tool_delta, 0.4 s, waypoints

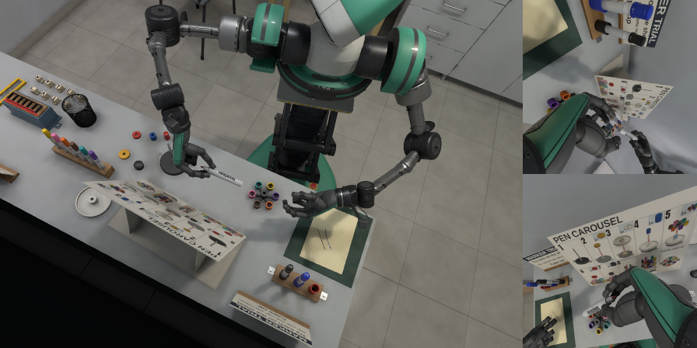R -89 801 402, 77 60 -20, -61 62 -50, 10, tips 15 34 124, 23 60 125, 6 59 125, -10 43 56, -22 41 51. L 148 865 341, -91 -39 13, 41 -86 30, 32, tips 15 -23 124, 24 -70 125, 6 -70 125, -10 -41 66, -21 -39 60. Base. Camera 1072, 6 90 44, 100 -7 0

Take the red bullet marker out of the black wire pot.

R542469574512505490490t501511497i499495498m501496498r500500500l500500500 L500498504501500500501t500500500i500500500m500500500r500500499l500500500 B500500500
